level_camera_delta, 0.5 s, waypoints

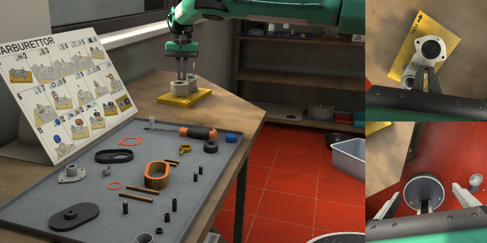R 337 145 1360, 0 100 0, 60 0 80, 110. L -1 321 1343, -1 100 -1, -99 -1 13, 10. Base. Camera 404, 0 34 94, 100 -1 0

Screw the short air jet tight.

R500500500500500500500 L500500500500590499490 B500500500
